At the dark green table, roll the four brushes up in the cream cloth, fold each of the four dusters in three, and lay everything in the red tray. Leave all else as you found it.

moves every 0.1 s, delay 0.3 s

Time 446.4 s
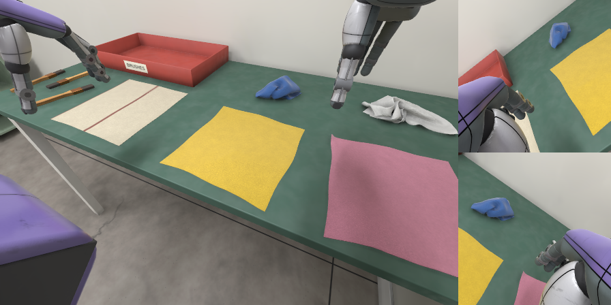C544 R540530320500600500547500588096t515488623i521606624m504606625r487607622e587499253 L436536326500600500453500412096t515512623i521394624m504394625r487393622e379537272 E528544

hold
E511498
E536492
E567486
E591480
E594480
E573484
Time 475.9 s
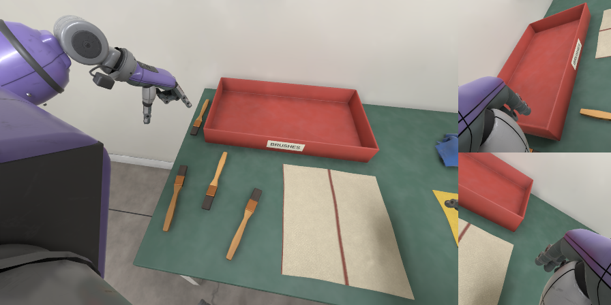C552 R604591277500600500538500593096t515488623i521606624m504606625r487607622e614529182 L459586353500600500416500445072t515512623i515395624m506457574r490460566e388544289 E530552

L502501511506507501500t500486501i500513501
L503503514507510501500i500513500
L503505516507511500500i500512500
L502507518508511500500t500497499i500511500
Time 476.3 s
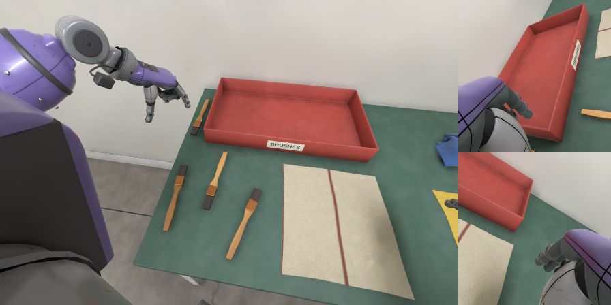C552 R604591277500600501538500593096t515488623i521606624m504606625r487607622e614529183 L460587356499600503414501449059t515504624i515405625m506457574r490460566e391552290 E530552

L503509518508511501500t500492499i500512500
L503509518508511501500t500490500i500512500
L504510519508511501500t500490500i500505500
L504512518508511500500t500489500i500505500
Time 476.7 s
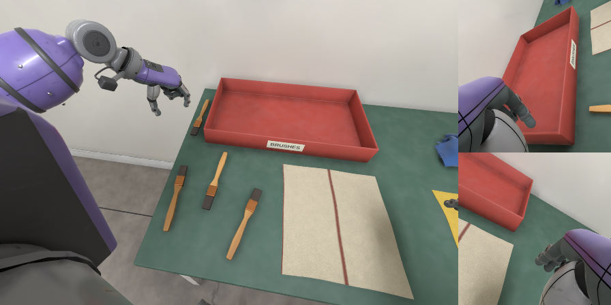C552 R604592277500600500538500593096t515488623i521606624m504606625r487607622e614529183 L461589363500599513407505463041t515495625i515420626m506457574r490460566e392549294 E530552

L504513519508511500500t500490500i500504500
L504514519508511501500t500497500i500503500
L504513519508510501500t501489498i501514497m500500498r500500498
L504514520508510501500t500497500i500501500m500499500r500500499
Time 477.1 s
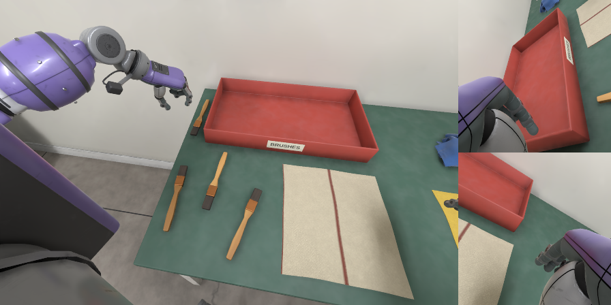C552 R604592277500600500538500593096t515488623i521606624m504606625r487607622e614529183 L463593370501597523403507477025t515483625i515429626m506457574r490460566e395551297 E530552

L504518522508511500500t500492499i500506499
L504522525508511499500t499501501i499494501m500500501r500500501
L505526526508510498500
L506528525508509498500
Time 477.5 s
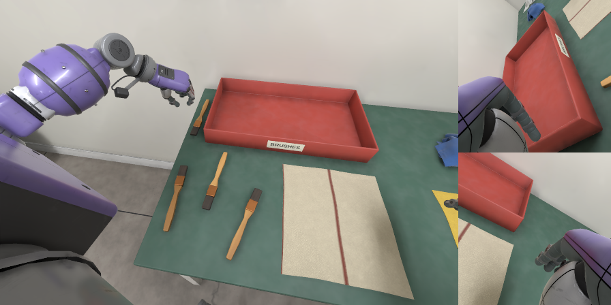C552 R604592277500600500538500593096t515488623i521606624m504606625r487607622e614529183 L465599380505594535400507495012t515474624i516436625m506456573r490460565e404561302 E530552

L505528522507508498500t500501500
L504526520506507499500
L503521516505506499500
L502514511504504499500
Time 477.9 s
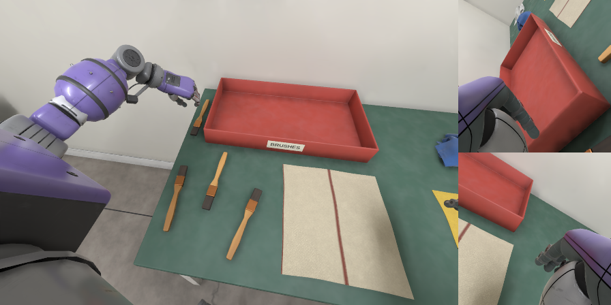C552 R604592277500600500538500593096t515488623i521606624m504606625r487607622e614529183 L467610390514589543401510510014t515474625i515433625m506456574r490460566e416569307 E530552

L501507506
hold
hold
hold
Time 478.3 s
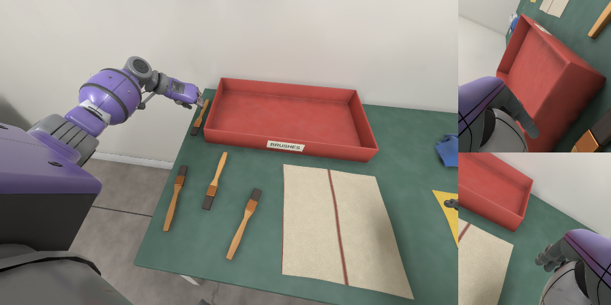C552 R604592277500600500538500593096t515488623i521606624m504606625r487607622e614529183 L468617396519586547402511518015t515474625i515433625m506456574r490460566e423570310 E530552

L500504501
L501508503
L502512505
L503514506501501501500
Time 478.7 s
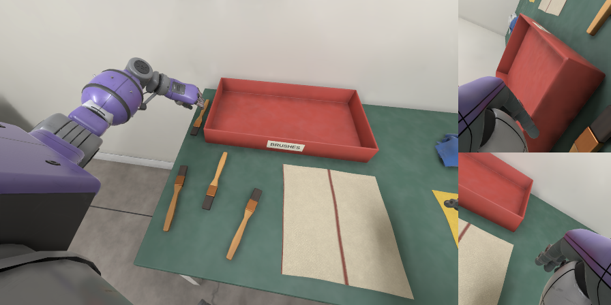C552 R604592277500600500538500593096t515488623i521606624m504606625r487607622e614529183 L469618397519586547402511519015t515474625i515433625m506456574r490460566e423570310 E530552

L503516507
L503516507
L502515507
L502513506
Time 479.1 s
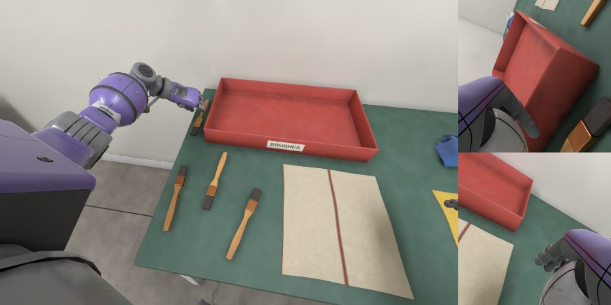C552 R604592277500600500538500593096t515488623i521606624m504606625r487607622e614529183 L470624399519586548402510520015t515474625i515433625m506456574r490460566e429571313 E530552

L501510504
L501506503
hold
hold
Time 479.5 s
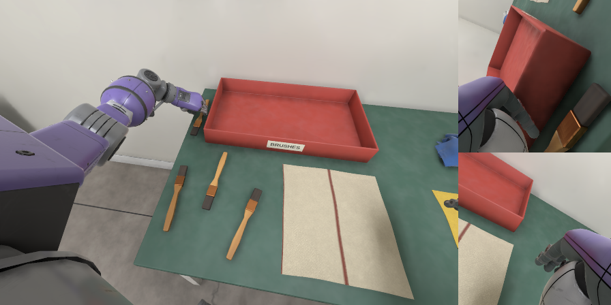C552 R604592277500600500538500593096t515488623i521606624m504606625r487607622e614529183 L470629401519586548402510520015t515474625i515433625m506456574r490460566e435569316 E530552

L500501500
hold
L500500500
hold
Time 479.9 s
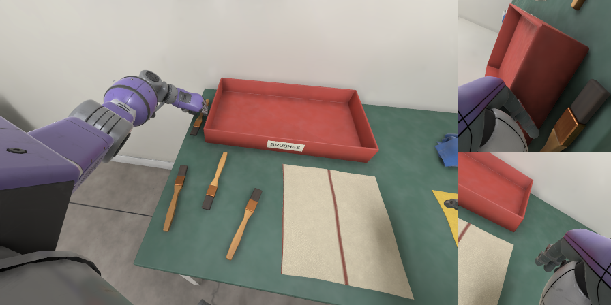C552 R604592277500600500538500593096t515488623i521606624m504606625r487607622e614529183 L471630402518586548402510520015t515474625i515433625m506456574r490460566e437569317 E530552

L499501500
L500503500
L500504500
L500504501
L500503501
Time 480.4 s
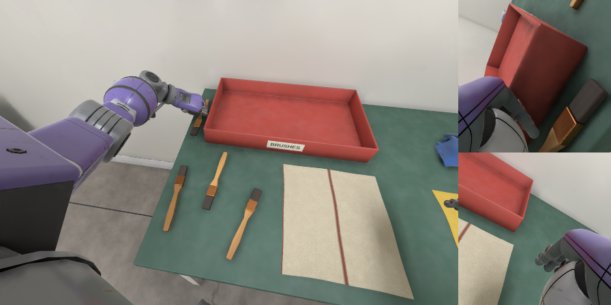C552 R604592277500600500538500593096t515488623i521606624m504606625r487607622e614529183 L470631402518586548402510520015t515474625i515433625m506456574r490460566e438568318 E530552

L500503500
L500504499
L500504500
L501504500
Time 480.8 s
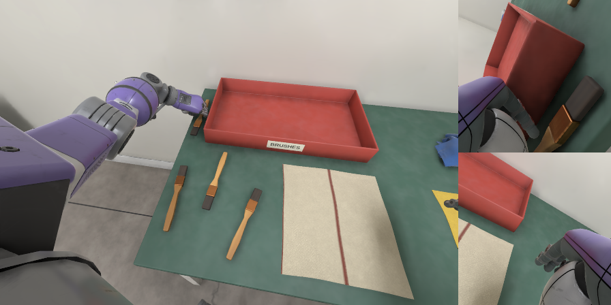C552 R604592277500600500538500593096t515488623i521606624m504606625r487607622e614529183 L470632402518586548402510520015t515474625i515433625m506456574r490460566e439568319 E530552

L500504500
L500500500
Lt502501500
hold
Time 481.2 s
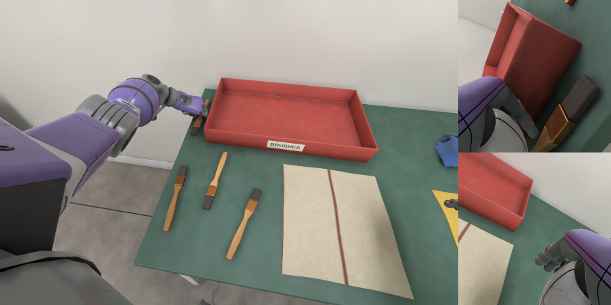C552 R604592277500600501538500593096t515488623i521606624m504606625r487607622e614529183 L470633402518586548402510519014t513474624i515433625m506456574r490460566e441567320 E530552

hold
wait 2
L500501500500499504500t501498500i500502500
L501501500501499507500t500496500i500504500
L501501499501500506500t500496500i500505500
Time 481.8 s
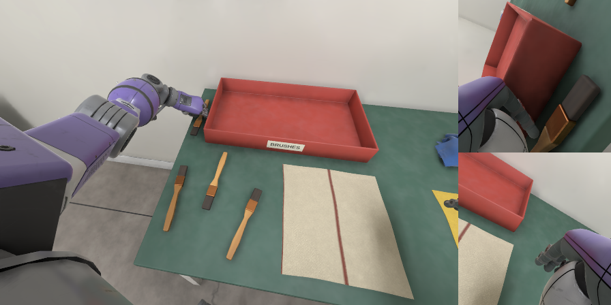C552 R604592277500600500538500593096t515488623i521606624m504606625r487607622e614529183 L470633402518586548402510519015t515474624i515433625m506456574r490460566e441567319 E530552

Lt500496500i500505500
Lt500496500i500505500
Li500501500
Lt501494499i501507498m500500499r500500499
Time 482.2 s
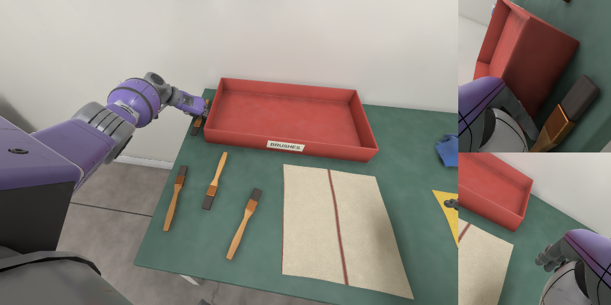C552 R604592277500600500538500593096t515488623i521606624m504606625r487607622e614529183 L471634402512587549402502519009t515470624i515437625m506457574r490460566e438570317 E530552

Lt501487496i502514495m500500497r500500497
Lt502481493i503520492
Lm500500497r500500497
Lt502481494i503520493m500500497r500500497
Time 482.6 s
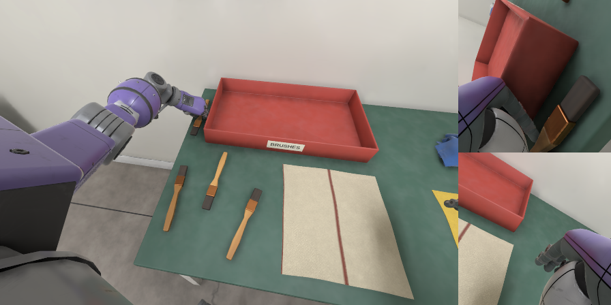C552 R604592277500600500538500593096t515488623i521606624m504606625r487607622e614529183 L471634402512587549402503519006t515469624i515439625m506456573r490460565e438570317 E530552

Lm500500497
Lm500500497r500500497
hold
Lt502480493i503519493m500500497r500499497
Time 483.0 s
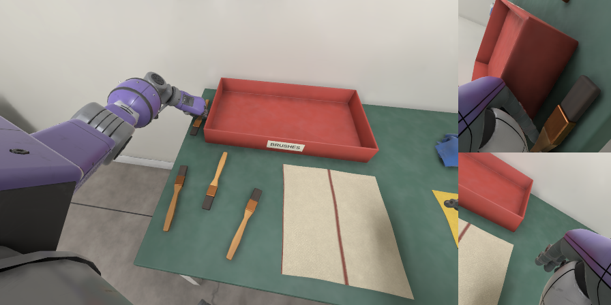C552 R604592277500600500538500593096t515488623i521606624m504606625r487607622e614529183 L471634402512587549402503519005t515468624i515440625m506456570r490460561e438570317 E530552

hold
L500499500m500500497r500499498
L500495500
L499490499
L498485498m500499498r500499499
L498481497
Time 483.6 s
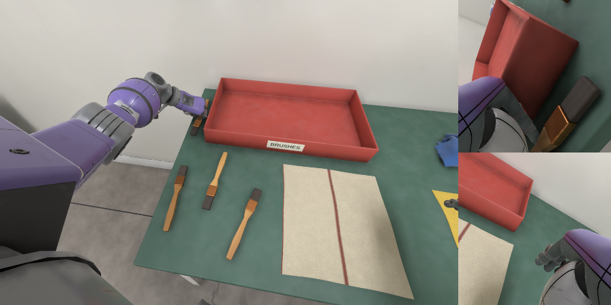C552 R604592277500600500538500593096t515488623i521606624m504606625r487607622e614529183 L471633402512587549402503519005t515468624i515440626m506456565r490459557e438570317 E530552

L498478497
L498478495
L498479495
L498479494
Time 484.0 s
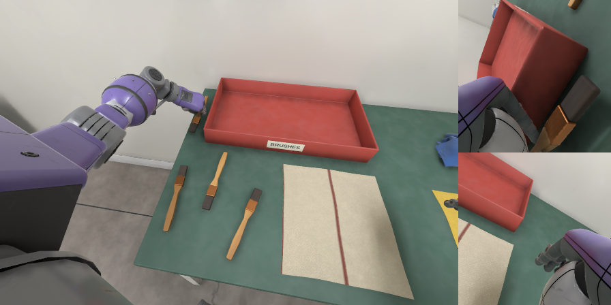C552 R604592277500600500538500593096t515488623i521606624m504606625r487607622e614529183 L470626401512587549402502519006t515468624i515440626m506455563r490458556e431570314 E530552

L498479493
L497480492
L497482492
L498483493
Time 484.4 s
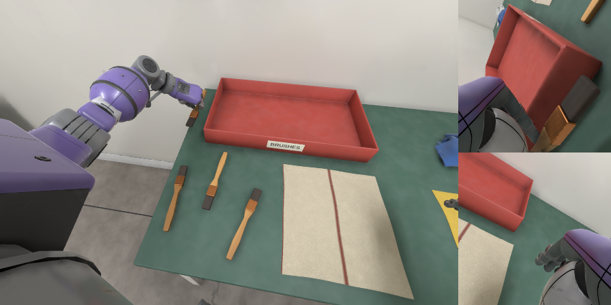C552 R604592277500600500538500593096t515488623i521606624m504606625r487607622e614529183 L469619399511587549402502519006t515468624i515440626m506455562r490457556e426569312 E530552

L499488494
L500491496
L499496498
hold
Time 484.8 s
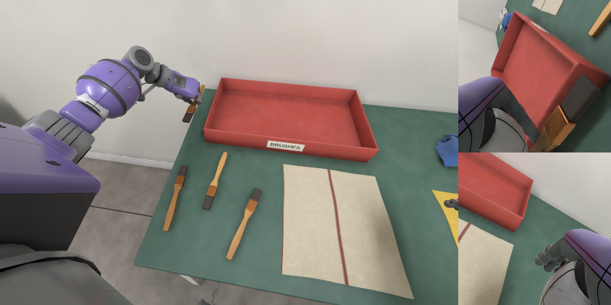C552 R604592277500600500538500593096t515488623i521606624m504606625r487607622e614529183 L468611396511587549402502519006t515468624i515440626m506455562r490457556e420568310 E530552

L500500500
hold
hold
B499498502
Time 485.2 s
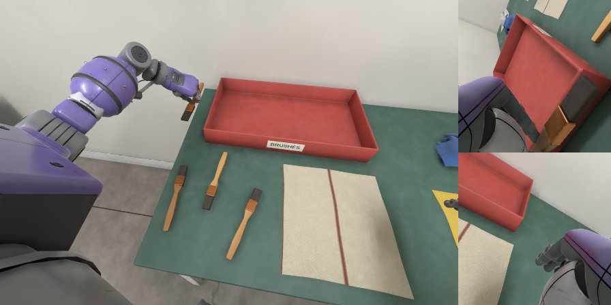C552 R604592277500600500538500593096t515488623i521606624m504606625r487607622e614529183 L468608395512587549402503519006t515468624i515440626m506455562r490457556e418568309 E530552

B498494505
B497489508
B496483512
B495479515
B493475518
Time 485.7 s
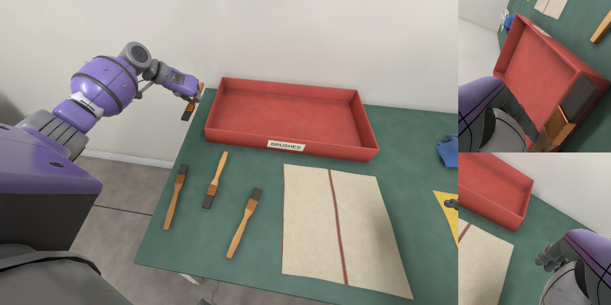C552 R604592277500600500538500593096t515488623i521606624m504606625r487607622e614529182 L468609395512587548402503519006t515468624i515440626m506455562r490457556e419568310 E530552

B492472521
B492469523
B492466525
B491463527
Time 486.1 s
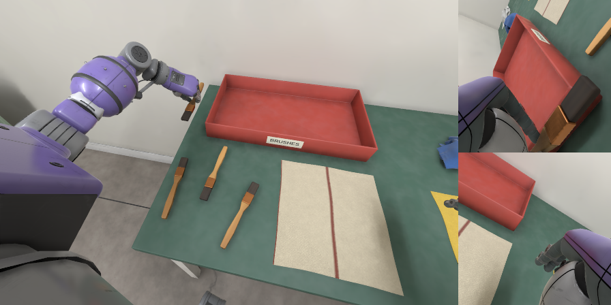C552 R604592277500600500538500593096t515488623i521606624m504606625r487607622e614529183 L468609395512587549402503519006t515468624i515440626m506455562r490457556e419568309 E530552

B490462528
B490461529
B490461529
B490461530
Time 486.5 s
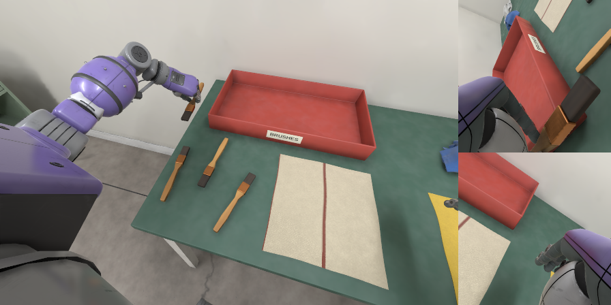C552 R604592277500600500538500593096t515488623i521606624m504606625r487607622e614529183 L468609395512587549402503519006t515468624i515440626m506455562r490457556e418568309 E530552

B491462528
B491463527
B491465526
B491468525
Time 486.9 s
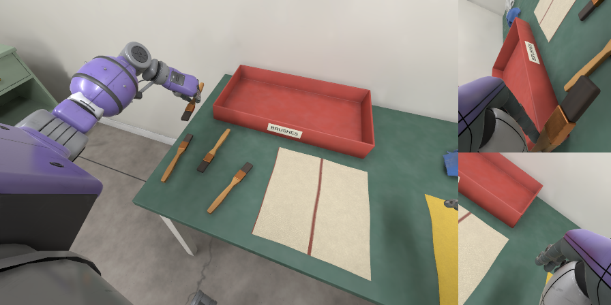C552 R604592277500600500538500593096t515488623i521606624m504606625r487607622e612529183 L468608395512587549402503519006t515468624i515440626m506455562r490457556e418568312 E530552

B492471522
B493474519
B494477516
B496482513
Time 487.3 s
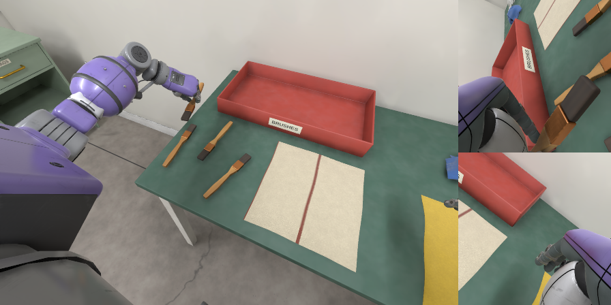C552 R604592278500600500538500593096t515488623i521606624m504606625r487607622e612529183 L468608395512587549402503519006t515468624i515440626m506455562r490457556e418568311 E530552

B497486510
B498491507
hold
hold
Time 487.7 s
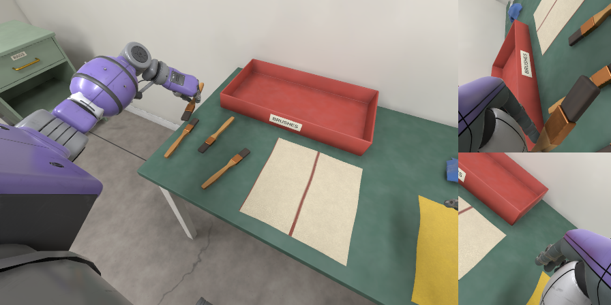C552 R604592278500600500538500593096t515488623i521606624m504606625r487607622e614529183 L468608395512587549402503519006t515468624i515440626m506455562r490457556e418568310 E530552

hold
hold
hold
hold
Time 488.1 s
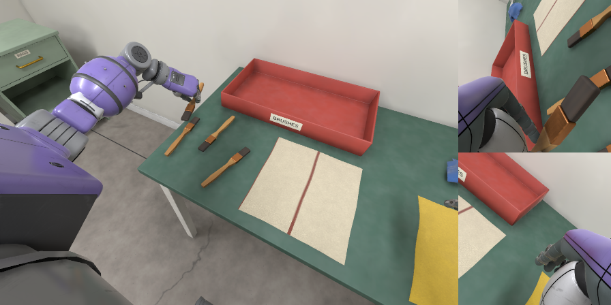C552 R604592277500600500538500593096t515488623i521606624m504606625r487607622e614529183 L468609395512587549402503519006t515468624i515440626m506455562r490457556e418568309 E530552

E487503
E464507
E443512
E440512
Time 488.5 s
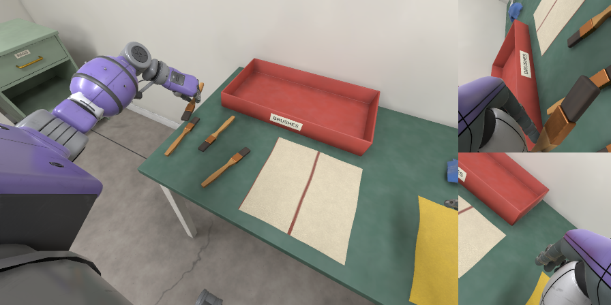C552 R604592278500600500538500593096t515488623i521606624m504606625r487607622e614529183 L468608395512587549402503519006t515468624i515440626m506455562r490457556e418568309 E530552

E457509
hold
hold
hold
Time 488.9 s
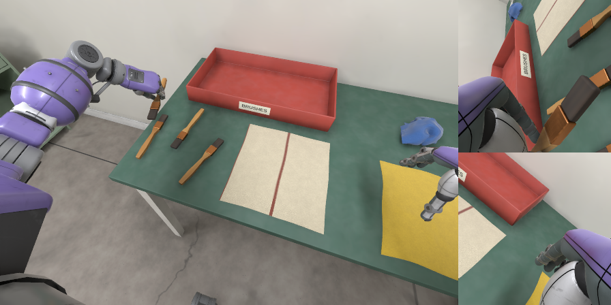C554 R592591299500600500518500598096t515488623i521606624m504606625r487607622e622528208 L435608385501587550400503498006t515468624i515440626m506455562r490457556e404567292 E518554

hold
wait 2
L510500494500497500500
L521500486500494500500
L534501478500490500500
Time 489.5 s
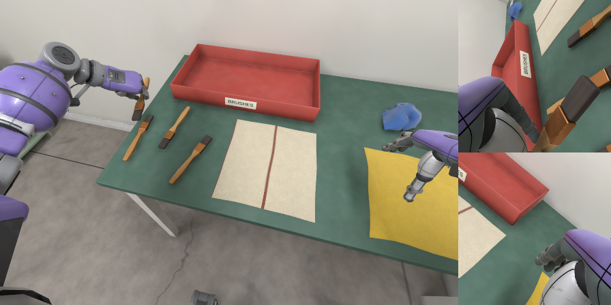C555 R589591304500600500512500599096t515488623i521606624m504606625r487607622e623528215 L427608382499587550400503493006t515468624i515440626m506455562r490457556e401567287 E515555

L542501473500488500500
L546502471500488500500
L548503471500487500500
L548503472500487499500
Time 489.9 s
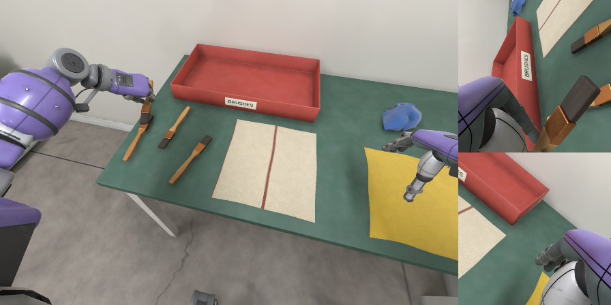C555 R589591304500600500512500599096t515488623i521606624m504606625r487607622e623528215 L435608377494587550401502485006t515468624i515440626m506455562r490457556e398569281 E515555

L548503473500487499500e519527492
L547503474500487499500e528532493
L547504474500487499500e535534495
L547504475500486500500
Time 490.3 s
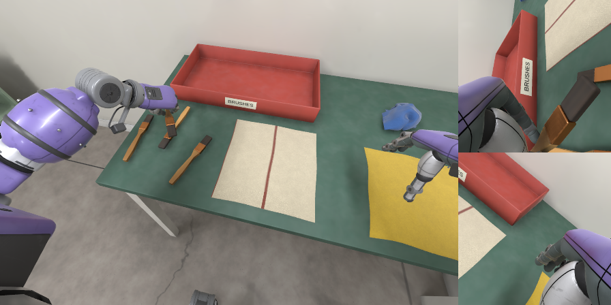C555 R589591304500600500512500599096t515488623i521606624m504606625r487607622e623528215 L454609365485586548406502467006t515468624i515440626m506455562r490457556e398573275 E515555

L546505475500485500500
L547503477500485500500
L546505478500484501500
L548506478500483501500
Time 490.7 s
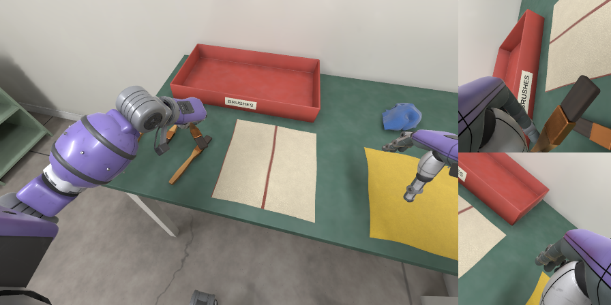C555 R588591303500600500512500599096t515488623i521606624m504606625r487607622e623528215 L473611354477587544414503450006t515468624i515440626m506455562r490457556e412587272 E515555

L548506478500483500500
L549507478500484500500e554509497
L548508478500484501500e544499508
L546510480501484501500e542496511
